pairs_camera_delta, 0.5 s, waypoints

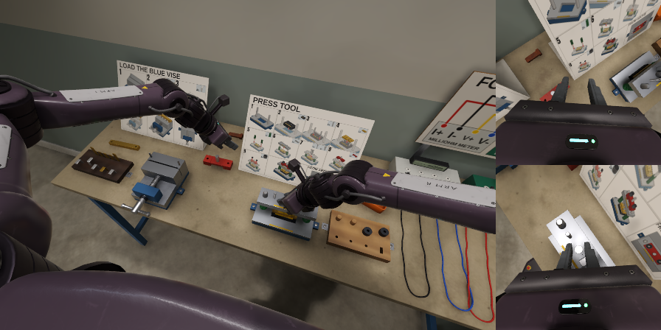R 115 107 724, -33 23 92, 75 -53 40, 23. L -58 -78 780, 47 29 84, 52 68 -52, 37. Base. Camera 1616, 0 -60 -80

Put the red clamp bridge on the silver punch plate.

R: position x=+5 y=-13 z=-18 grip=-1 | L: position x=-11 y=-1 z=+14 rotation rx=-0.1 ry=-4.4 rz=-5.5 grip=-3 | base forward=+0 left=+1 turn_left=+0.0
